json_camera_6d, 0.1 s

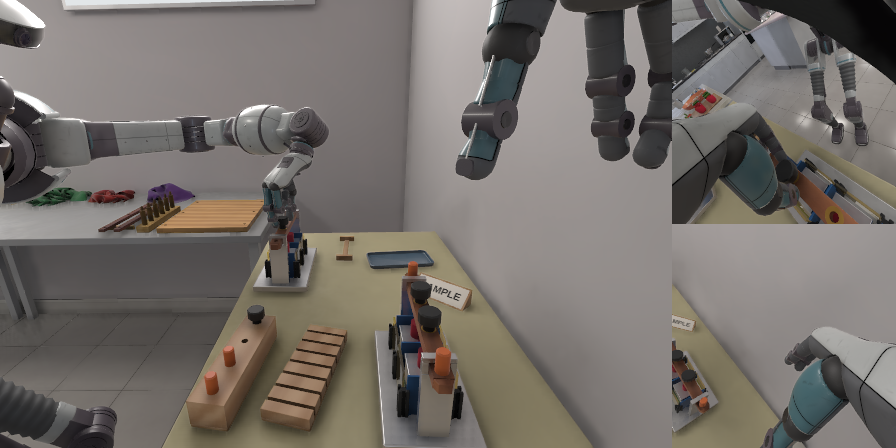R 154 -54 243, 2 95 32, 93 -14 35, 119, tips 21 -14 152, 30 130 154, 6 130 155. L -142 -17 946, 2 94 33, 48 -30 82, 23, tips 22 -28 153, 23 -86 155, 9 -56 79. Base. Camera 461, -2 -95 -32
{"right": {"position": [0.154, -0.054, 0.243], "rotation": [-0.372, -0.295, 0.880, 0.928, -0.137, 0.347], "gripper": 0.119, "thumb": [0.021, -0.014, 0.152], "index": [0.030, 0.130, 0.154], "middle": [0.006, 0.130, 0.155]}, "left": {"position": [-0.142, -0.017, 0.946], "rotation": [-0.875, -0.146, 0.461, 0.483, -0.297, 0.824], "gripper": 0.023, "thumb": [0.022, -0.028, 0.153], "index": [0.023, -0.086, 0.155], "middle": [0.009, -0.056, 0.079]}, "base": [0.000, 0.000, 0.000]}

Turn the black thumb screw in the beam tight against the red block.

{"right": {"position": [0.153, -0.053, 0.243], "rotation": [-0.372, -0.294, 0.880, 0.928, -0.136, 0.347], "gripper": 0.119, "thumb": [0.021, -0.014, 0.152], "index": [0.030, 0.130, 0.154], "middle": [0.006, 0.130, 0.155]}, "left": {"position": [-0.142, -0.017, 0.946], "rotation": [-1.000, 0.027, -0.012, -0.020, -0.326, 0.945], "gripper": 0.024, "thumb": [0.022, -0.027, 0.153], "index": [0.022, -0.089, 0.155], "middle": [0.009, -0.054, 0.089]}, "base": [0.000, 0.000, 0.000]}
